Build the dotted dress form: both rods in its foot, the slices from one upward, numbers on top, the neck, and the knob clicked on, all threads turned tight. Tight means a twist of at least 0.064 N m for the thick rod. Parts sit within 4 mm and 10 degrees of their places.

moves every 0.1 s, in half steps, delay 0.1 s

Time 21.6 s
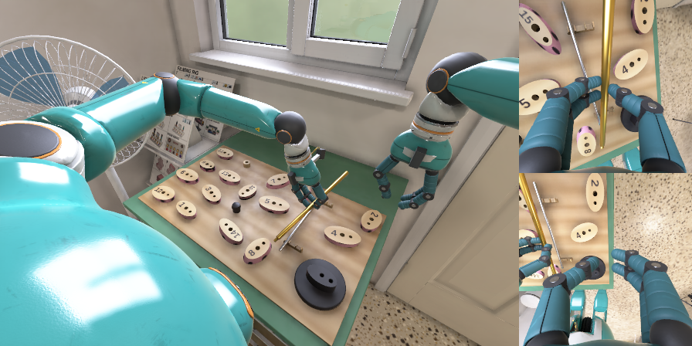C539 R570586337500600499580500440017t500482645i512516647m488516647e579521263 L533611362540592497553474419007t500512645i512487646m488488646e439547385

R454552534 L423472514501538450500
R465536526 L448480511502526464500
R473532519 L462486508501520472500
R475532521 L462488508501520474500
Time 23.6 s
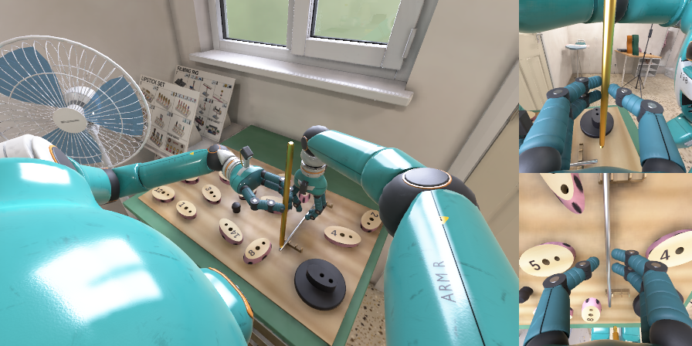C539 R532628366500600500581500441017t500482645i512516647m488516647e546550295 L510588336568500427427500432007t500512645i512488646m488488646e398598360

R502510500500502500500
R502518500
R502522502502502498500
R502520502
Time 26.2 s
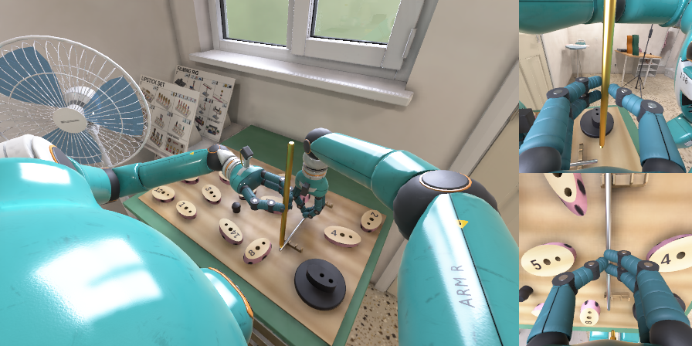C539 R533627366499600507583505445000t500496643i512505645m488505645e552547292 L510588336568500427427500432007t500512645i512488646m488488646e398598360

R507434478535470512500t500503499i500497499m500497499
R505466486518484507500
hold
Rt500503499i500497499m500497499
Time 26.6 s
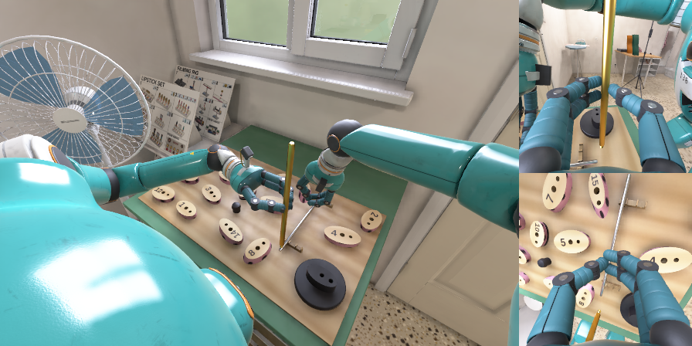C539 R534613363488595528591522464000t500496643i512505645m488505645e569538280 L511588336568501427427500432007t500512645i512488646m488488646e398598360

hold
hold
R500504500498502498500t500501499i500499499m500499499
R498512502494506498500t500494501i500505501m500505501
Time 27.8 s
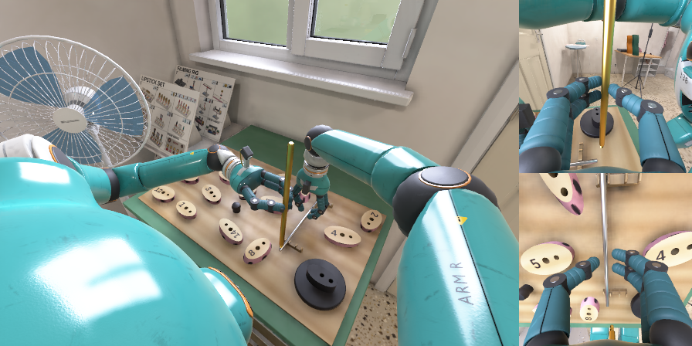C539 R533628365500600501580500440017t500483645i512517647m488517646e547549295 L510588336568501427427500432007t500512645i512488646m488488646e398598360

hold
R500504500
R500510502
R500520502
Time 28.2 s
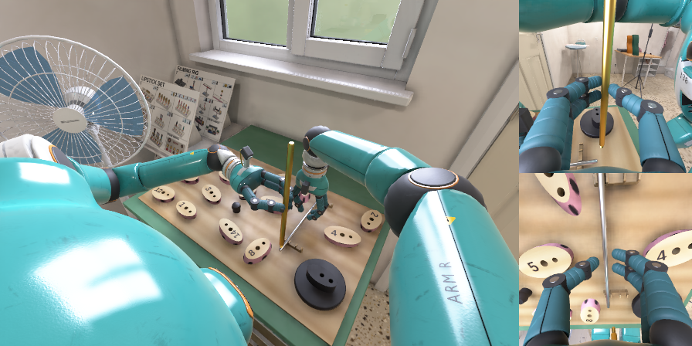C539 R533628366501600500580499440018t500482645i512517647m488517646e547549295 L510588336568501427427500432007t500512645i512488646m488488646e398598360

R500524502
R500522500
R500514500
hold
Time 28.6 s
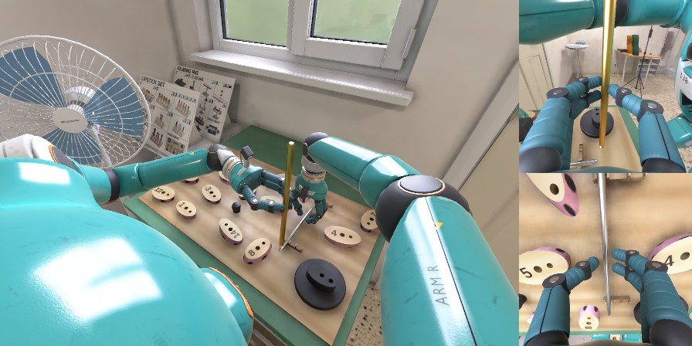C539 R533633366501600500580499440018t500482645i512517647m488517646e545553295 L510588336568501427427499432007t500512645i512488646m488488646e398598360

R500502500500502500500
Rt500504500i500495499m500497500
Ri500494499m500496500
Rt500504500i500495500
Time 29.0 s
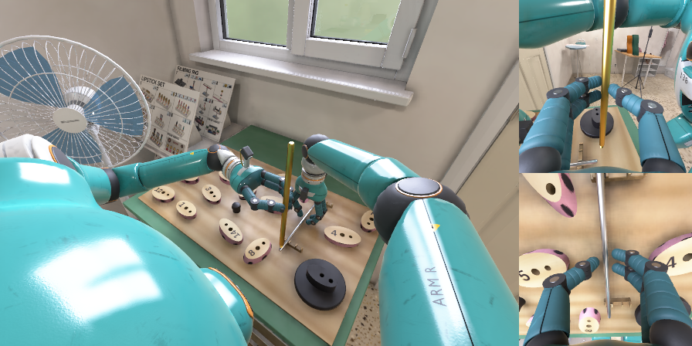C539 R533634366501600500580499439016t500483645i512516647m488516646e545553295 L510588336568501427427500432007t500512645i512488646m488488646e398598360

Rt500504500i500496500m500496500
Rt500504500i500496500m500496500
Rt500504500i500498500m500496500
Rt500499500i500501500m500496500
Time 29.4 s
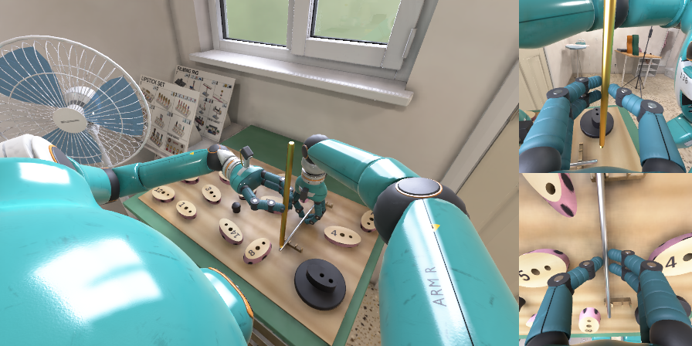C539 R533634366501600500580499439006t500488645i512511647m488512646e545553295 L510588336568501427427500432007t500512645i512488646m488488646e398598360

Rt500502499i500497499m500499499
Rt500506497i500494498m500496498
Rt500510496i500492497m500494497
L500500500
R500496502
R500484500502498500500i500492497m500494498
R500466500508494502500
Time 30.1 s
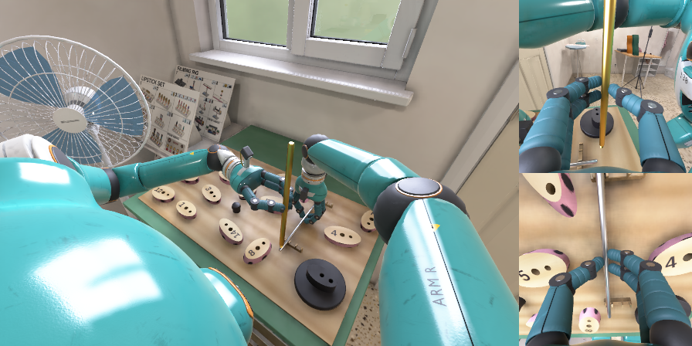C539 R533634366501600500580499439004t500490645i512510647m488511646e545553295 L510589336568501427427500432007t500512645i512488646m488488646e398598360

R502440498518484505500e563446471
R504418494531474510500e588434451
R507412482539466514500e604444425
R508414470545460516500e607458406
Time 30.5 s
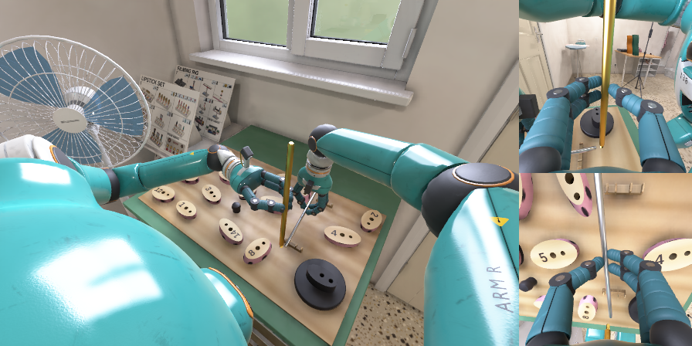C539 R533622366496599514586510450003t500490645i512510646m488511646e558543289 L510589336568500427427500432007t500512645i512488646m488488646e398598360

R512418455551456515500e606474386
R515418441553454517500e599494369
R517418433555452519500e587514357 Lt500493497i500509496m500509496
R519422431557450519500e569534356
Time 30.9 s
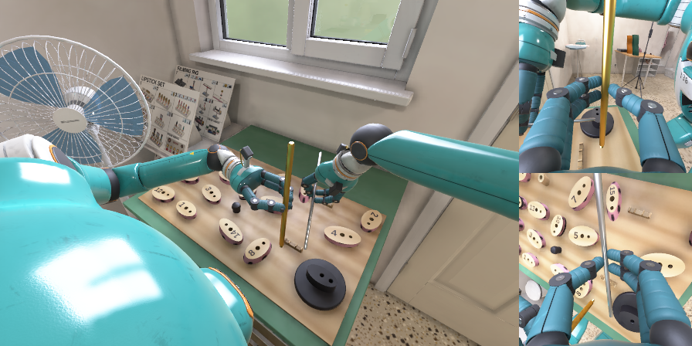C539 R535603357476587544594533488003t500490645i512510646m488511646e580537265 L510588336568500427427500432007t500512645i512488646m488488646e398598360

R519426433555450519500 L506500496500498500500
R519430437553452517500 L515498487500496500500e511518487
R517442437551454517500 L529500475500494500500e521528481
R519466435551454517500 L548500462500490500500
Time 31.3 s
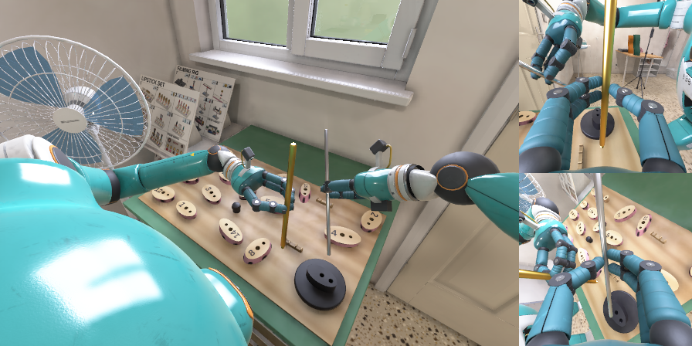C539 R538586343446560560584540536003t500490645i512510646m488511646e592546236 L512588335569501428428500431007t500513645i512488645m488488645e399599359

R520492429551454517500 L562500451500486500500
R524518419555452519500 L569500444500482500500
R524536413555450521500 L565498445500484500500
R524544415553452521500e455612484 L548498458500488500500
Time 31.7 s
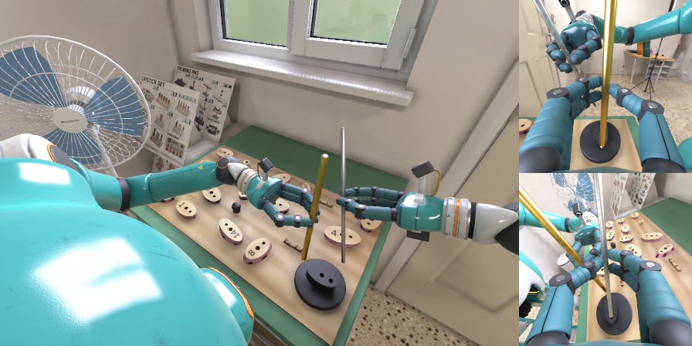C539 R541583327421530554561527574003t500490645i512510646m488511646e589568221 L525589325576501435435500424007t500513645i512489645m488488645e407604358

R520542425549458518500i500493497m500493497e456594502 L529500477500492500500
R511532445535468514500 L512502491t500491497i500507497m500507497
R506518468520480509500 L502500498
R503508486510490505500
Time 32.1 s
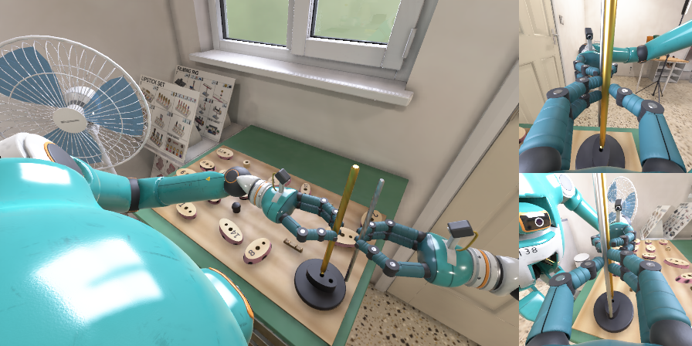C539 R545590310405503532532503595003t500490645i512510646m488510646e581587219 L532589319580501440440500420007t500513645i512488645m488488645e413604359

hold
R498502500
hold
hold
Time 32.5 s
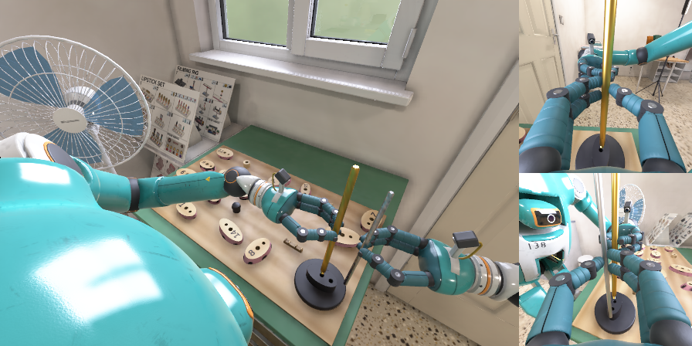C539 R545591309404501529529501596003t500490645i512510646m488510646e580588220 L532589319580501440440500420007t500513645i512488645m488488645e413604359

hold
L500502500
L498504502500500498500
L498506502
L498508502
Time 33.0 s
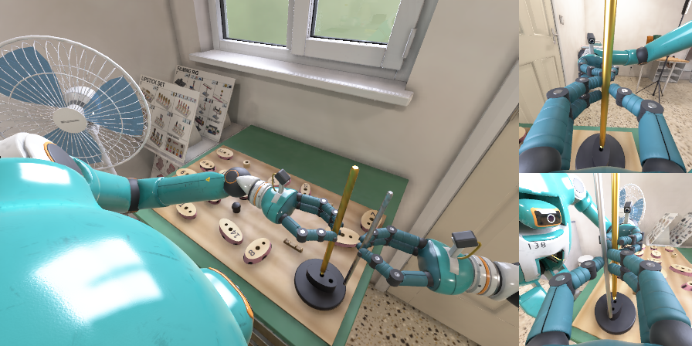C539 R545591309404501529529501596003t500490645i512510646m488510646e580588220 L532589319580500440440500420007t500513645i512488645m488488645e412605358

L500508502
L500508500
L500510500
L500510500
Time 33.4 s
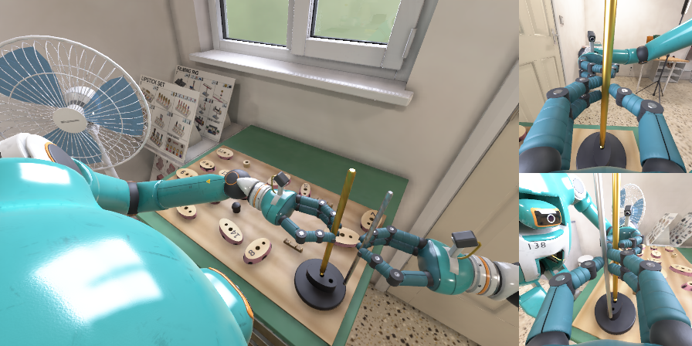C539 R545591309404501529529501596003t500490645i512510646m488510646e580588220 L532591319580500440440500420007t500513645i512488645m488488645e412606357

L500510500502498500500
L500510500
L500508500500500500500
L500506500
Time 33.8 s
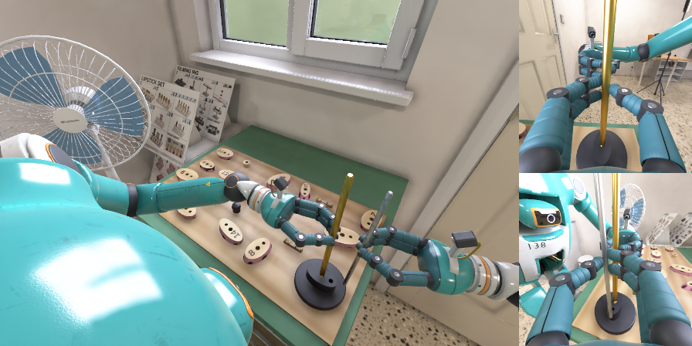C539 R545591309404501529529501596003t500490645i512510646m488510646e580588220 L532594319580500441441501420007t500513645i512488645m488488645e411607355

L500500500
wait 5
Lt500490496i500506498m500506498
Lt500495498i500503499m500503499
Lt500501500i500499500m500499500
Lt500502500i500498500m500498500
Lt500503500i500497500m500497500
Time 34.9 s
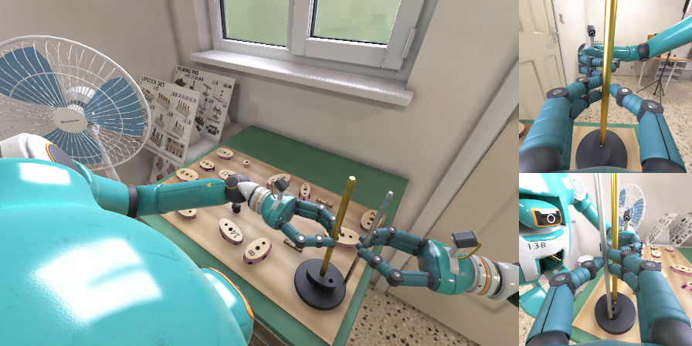C539 R545591309404501529529501596003t500490645i512510646m488510646e580588220 L532594319580500440440501420010t500514646i512488646m488488646e411607355

Lt500503500i500496500m500496500
Lt500507499i500494500m500494500
Li500495501m500495501
Lt500504500i500496501m500496501
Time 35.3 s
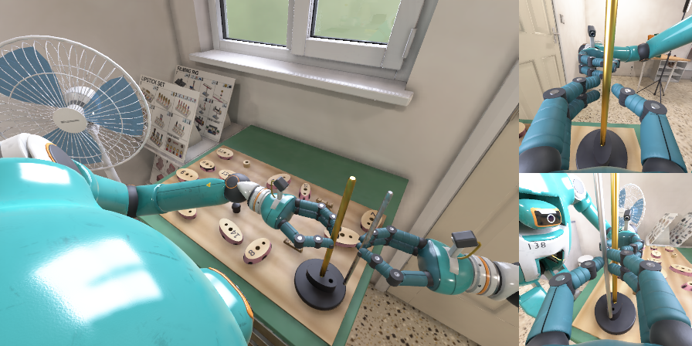C539 R545591309404501529529501596003t500490645i512510646m488510646e580588220 L532594320580500441441501420020t500520646i512483646m488483646e411607355

Li500497501m500497501
hold
R496500502
R490500507
R483500513 L490500507
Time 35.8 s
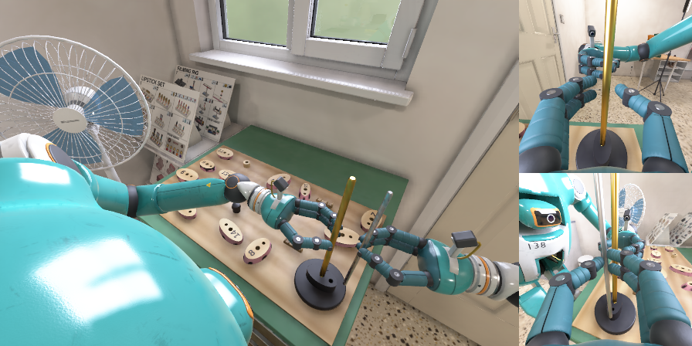C539 R545591309404501529529501596003t500490645i512510646m488510646e580588220 L532594319580500440440501420026t500522646i512480647m488480647e411607355

R477500517 L477500519500500502500
R477498517 L460494536501492512500
R483498515 L447484553499484526500
R488498509 L460474550498482532500
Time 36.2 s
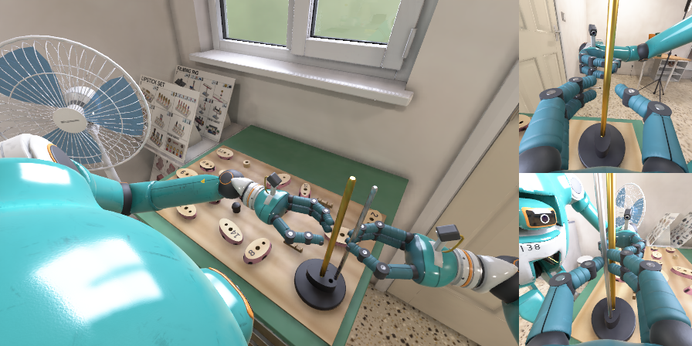C539 R540591313404501529529501596003t500490645i512510646m488510646e579590223 L526593325583506444444497417026t500522646i512479647m488479647e401599360

L492466536500482530500e482372585
L511462525499482528500e512360585
R502502500 L515458525497482528500e524368569
L517456525498482530500e532406544
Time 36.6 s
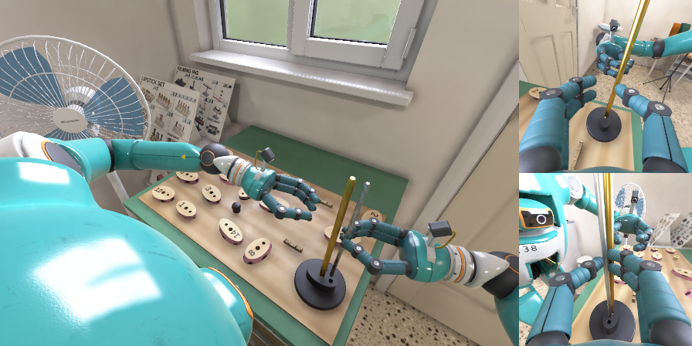C539 R539591314404501529529501596003t500490645i512510646m488510646e579590223 L524587333586523455457487411026t500522646i512479647m488479647e400577374

L530444531498478538500e554438533
L542434536496474544500e578450530
L544426532496470546500e598442529
L533420516499468550500e613424524
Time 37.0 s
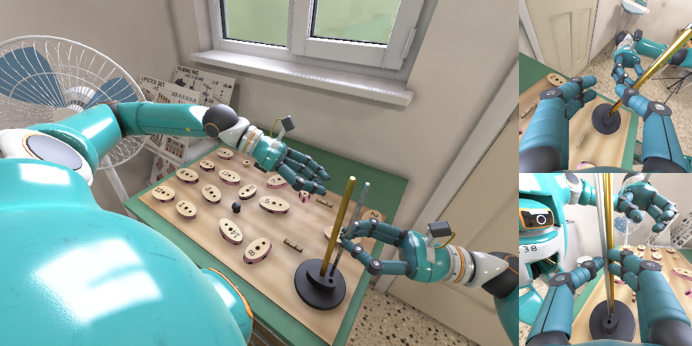C539 R539591314404501529529501596003t500490645i512510646m488510646e579590223 L530575340584545469478476406026t500522646i512479647m488479647e411561383

L522414497499466556500
L500410470499466556500
L483410445499464556500
L474412431499462560500
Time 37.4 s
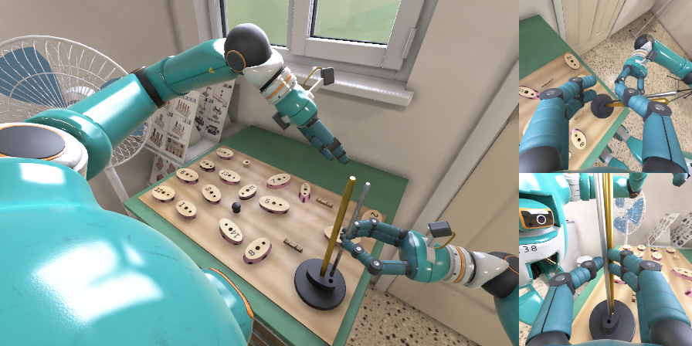C539 R539591314404501529529501596003t500490645i512510646m488510646e579590223 L533555339562578488517472406026t500522646i512479647m488479647e445536384

L476418425499462564500
L492448428499462564500e614382422
Re500498498 L513494439499464562500e590402417
L524524457501470550500e565432431
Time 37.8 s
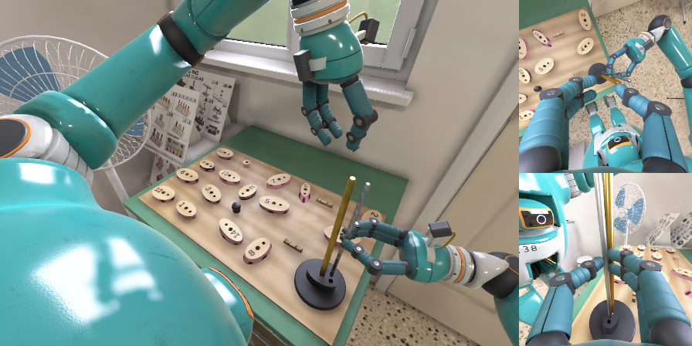C539 R539591314404501529529501596003t500490645i512510646m488510646e579590223 L529541325528596498549484414026t500522646i512479647m488479647e464516374

L527534475500478532500e546468452
L517524489499456516500e521480473
L506510498498420504500e497480490
L500500500500398498500e488476495
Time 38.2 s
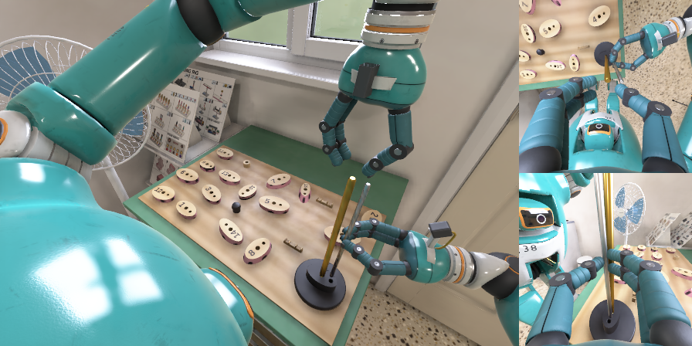C539 R539591314404501529529501596003t500490645i512510646m488510646e579590223 L533547318500600500578500437026t500522646i512479647m488479647e475505361

L500500500500394498500
L500500500500394500500
L500498500500392500500
L500500500498424500500
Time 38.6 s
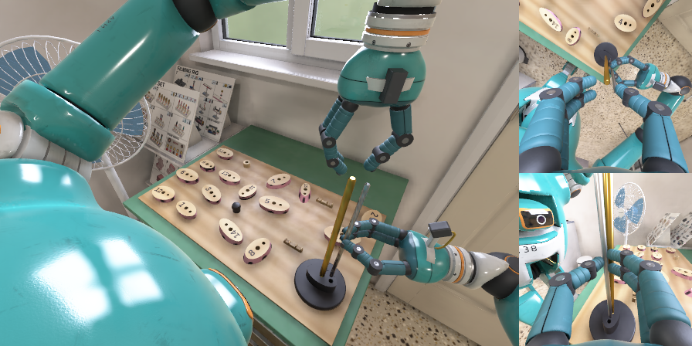C539 R539591314404501529529501596003t500490645i512510646m488510646e579590223 L533547318501600500600499502026t500522646i512479647m488479647e473501360

L500500500500470500500
L500500500500494500500
hold
L500500500
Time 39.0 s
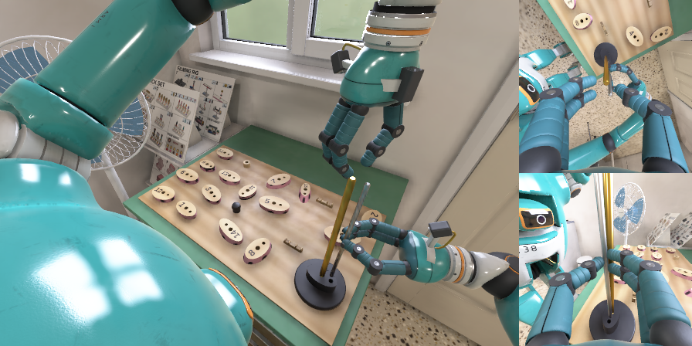C539 R539591314404501529529501596003t500490645i512510646m488510646e579590223 L533547318501600500593499536026t500522646i512479647m488479647e472499360

R500502500
R502504498498500500500
R504506496496500500500
R504508498
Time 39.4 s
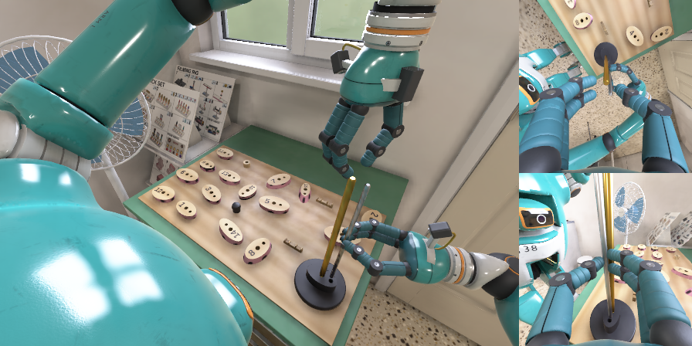C539 R539592313404501529529502596003t500490645i512510646m488510646e579590223 L533547318501600500593499536026t500522646i512479647m488479647e472499360

R502510498
R500510500
R500510500
R500510500
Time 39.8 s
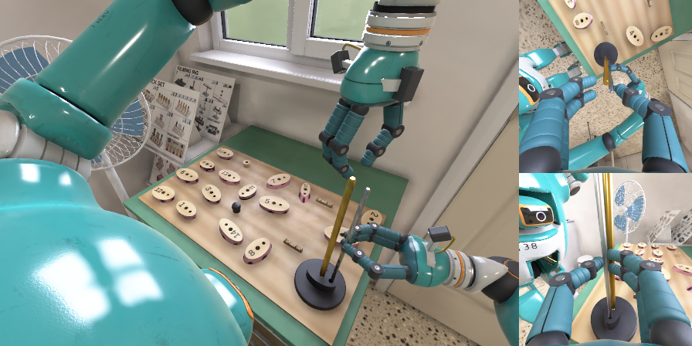C539 R540594313404501529529502596003t500490645i512510646m488510646e579591223 L533547318501600500593499536026t500522646i512479647m488479647e472499360

R500510500
R498510500
R498510500
R500510500
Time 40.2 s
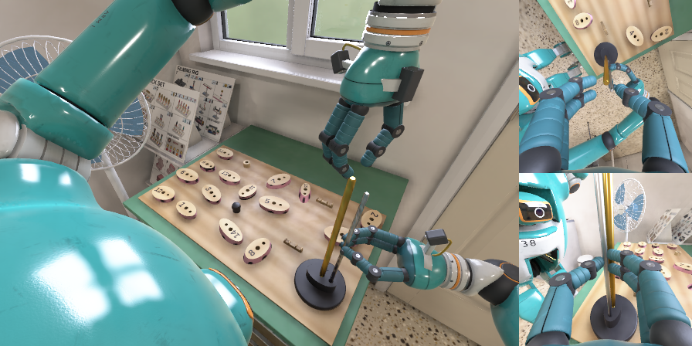C539 R540596313404501529529502596003t500490645i512510646m488510646e578592223 L533547318501600500593499536026t500522646i512479647m488479647e472499360

R502510500
R500510500
R500510500
R500510500
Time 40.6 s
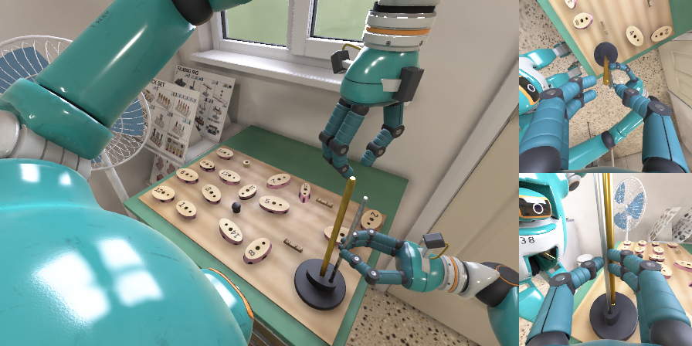C539 R540599313404501529529502596003t500490645i512510646m488510646e578592223 L533547318501600500593499536026t500522646i512479647m488479647e472499360

R500510500
R500510500
R500510500
R500508500
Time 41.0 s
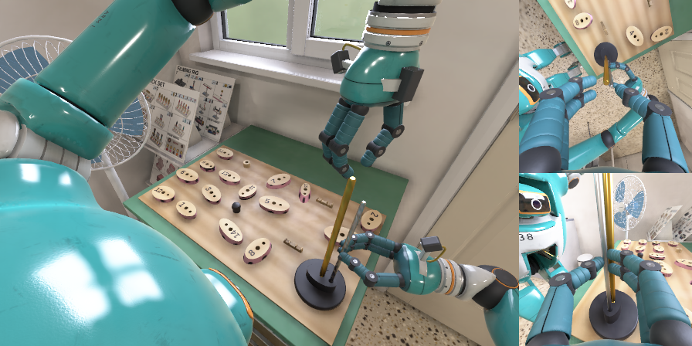C539 R540601313404501529529502596003t500490645i512510646m488510646e577593223 L533547318501600500593499536026t500522646i512479647m488479647e472499360

R500506500
hold
hold
R500500500
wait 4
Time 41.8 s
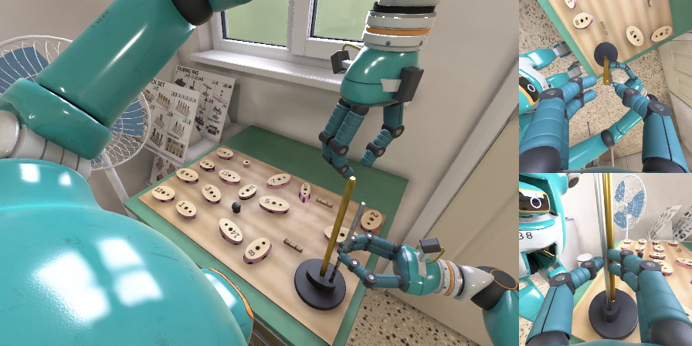C539 R540602313404501529529502596003t500490645i512510646m488510646e577594224 L533547318501600500593499536026t500522646i512479647m488479647e472499360

hold
Rt500504499i500496499m500496499 L502504500500478500500
Rt500499500i500499500m500499500 L502510498500452500500t500495500i500504500m500504500
Rt500499500i500502500m500502500 L504516498500424500500t500496499i500502500m500502500
Rt500498500i500503500m500503500 L504520498500404498500t500496500i500503500m500503500
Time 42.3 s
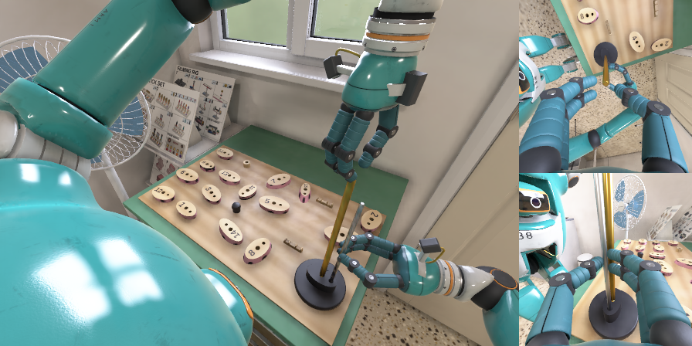C539 R540602313404501529529502596005t500488646i512510647m488511646e577594224 L533548318501600500582499557022t500520646i512481647m488481647e472499359

R494494504t500497500i500504500m500504500 L502520498500396498500t500497499i500502499m500502499
R485486511t500492500i500508500m500508500 L500518500500396500500t500494498i500504498m500505498
R479476515502500500500t500492500i500508500 L500520500498394500500t500500501i500501500m500501500e491476486
R479466515t500494500 L500520500498398500500t500502501
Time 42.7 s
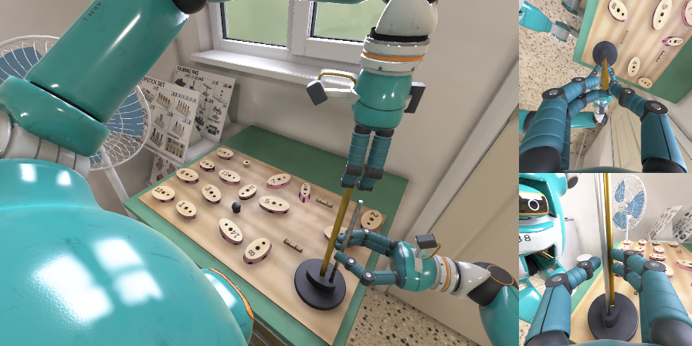C539 R537600314404501529529502596017t500483646i512516647m488517646e577594224 L534553318501600500518499598013t500515644i512484645m488484645e471495358

R487446511t500497500m500503500 L500514500500416500500
R494428504 L500510500500438500500t500496500i500503501m500503501
R500420502t500499500i500501500 L500506500500470500500t500495500i500504500m500504500
R500420500e520468499 L500502500500494500500t500495500i500505500m500505500
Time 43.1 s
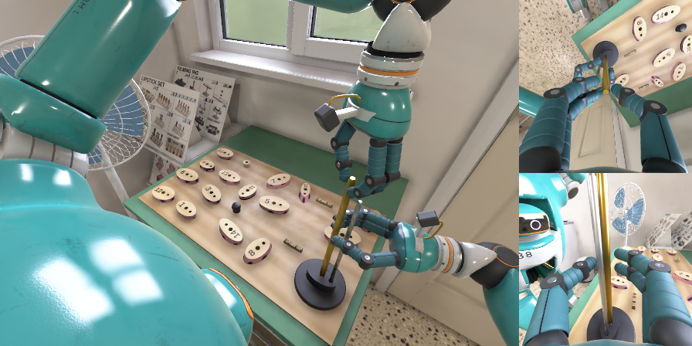C539 R535587316404501529529502596025t500478646i512520647m488521646e579591225 L534556318501600500462500593013t500515646i512485647m488485647e470491355

R500434500 L500500500500504500500i500505500m500506500
R500456500 L500500500500506500500t500500499i500505500m500505500
R500478500e498502502 L500500500500506500500i500505500m500505500
L500500500500514500500i500505500m500506500
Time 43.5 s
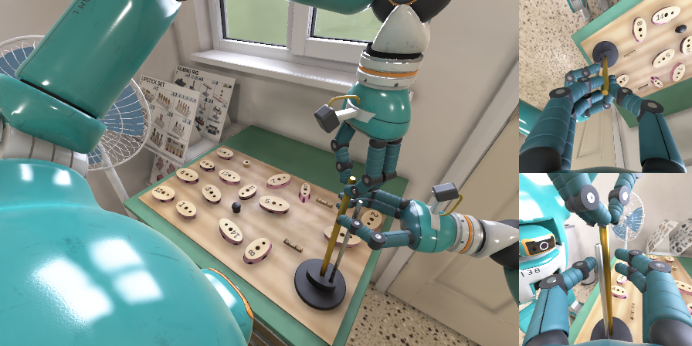C539 R535574317404501530530502596026t500478646i512521647m488521646e582586226 L534556318501600500465500594005t500514645i512491647m488491647e470491355

R500500500 L500500498500552500500t500499500i500501500m500501500
L500500500500594500500t500495499i500502499m500502499
L500500500500612500500t500493498i500503498m500503498
L500500500500616500500t500492497i500504498m500504498
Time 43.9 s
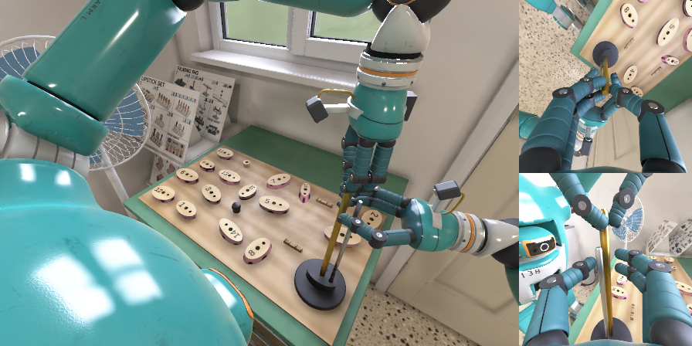C539 R535574317404501529529502596026t500478646i512521647m488521646e582586226 L534556318501600500513500599002t500513645i512493647m488494646e471494357

L502500498500616500500i500504498m500504498
L502500498502616500500t500493497i500504498e508522510
L500498498502616498500t500492497i500505498m500505498
L500498496500616500500
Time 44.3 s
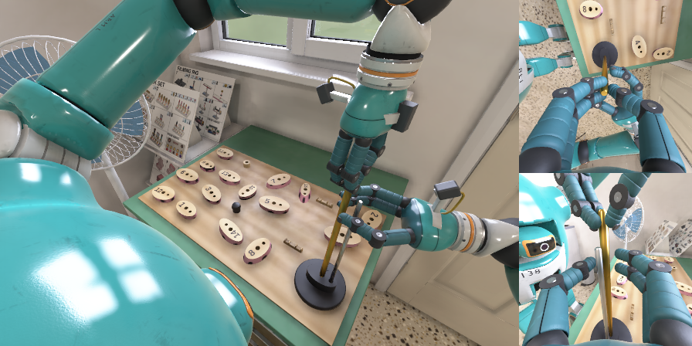C539 R535574317404501529529502596026t500478646i512521647m488521646e582586226 L534556318501600500584499554000t500511645i512494646m488495646e473501360

L500498498500616500500
L500498498502618500500
L498498498502616500500e510520503
L498498498500616500500
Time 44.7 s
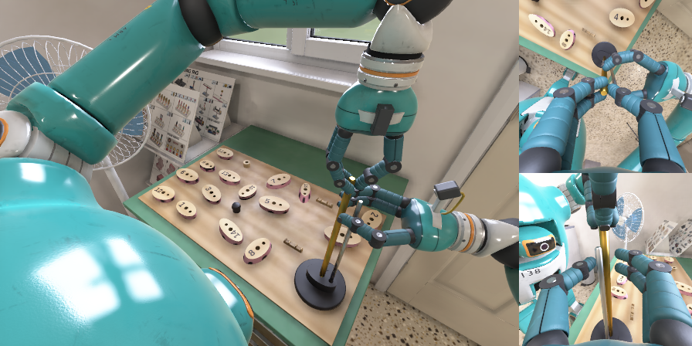C539 R535574317404501529529502596026t500478646i512521647m488521646e582586226 L534556318501600500595499470000t500511645i512495645m488495646e475507362

L498498500500616500500
L500498500502618500500
L500498500502616500500e506518504
L500498500500616500500
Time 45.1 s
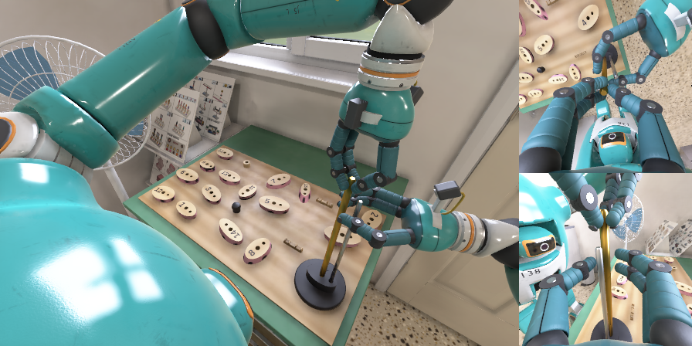C539 R535574317404501529529502596026t500478646i512521647m488521646e582586226 L534556317501600500538500408000t500511645i512495645m488495646e477512364

L500498500500616500500e504510502
L500498502500616498500e498496502
L500498502502616498500
L500498500502616500500e500498500
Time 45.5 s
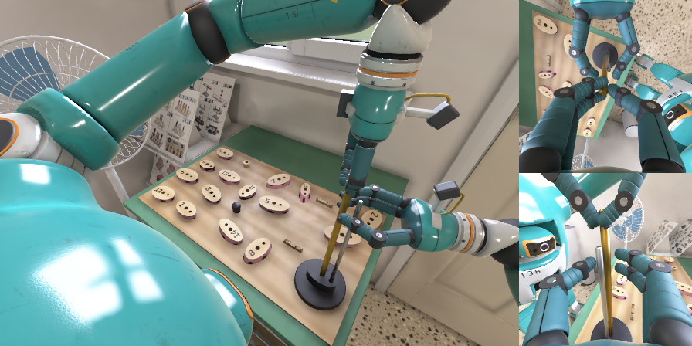C539 R535574317404501529529502596026t500478646i512521647m488521646e582586226 L534556318502600500453501412000t500511645i512496645m488495646e478514364

L502498500500616500500e500496498
L502498500500616500500
L502498500502616500500e502496498
L502498500502608500500e498492498
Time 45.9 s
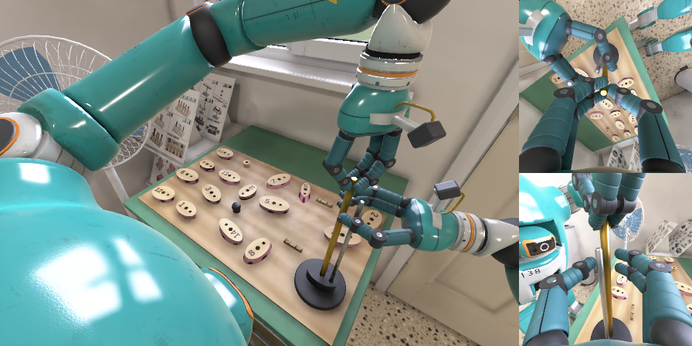C539 R535574317404501529529502596026t500478646i512521647m488521646e582586226 L534556318501600500402501480000t500511645i512496645m488495646e478516364

L500498500500568500500
hold
hold
L502498498500500500500
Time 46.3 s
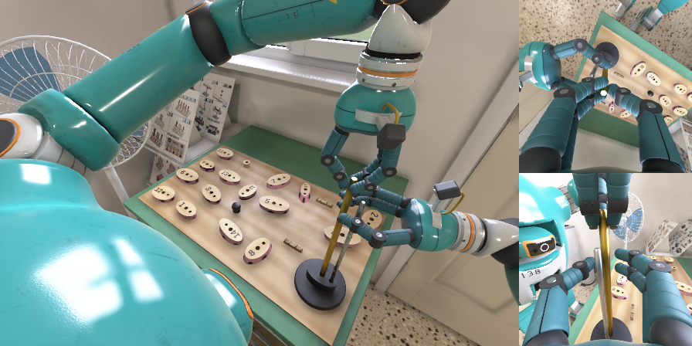C539 R535574317404501529529502596026t500478646i512521647m488521646e582586226 L534556318501600500402501520000t500511645i512496645m488495646e478515364

hold
hold
L500498500500498500500
L500498500500488500500t500496498i500500499m500502499
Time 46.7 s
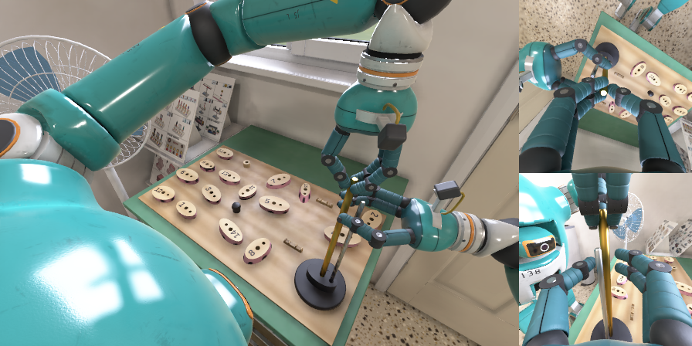C539 R535574317404501529529502596026t500478646i512521647m488521646e582586226 L534556318501600500402501520000t500511645i512496645m488495646e478515364

L500498500500448500500t500501500i500494501m500495500
L500498500500406500500t500505500i500490501m500491500
L502498500500388500500t500505501i500489502m500491501e490472495
L502502500498384500500t500503500m500494500
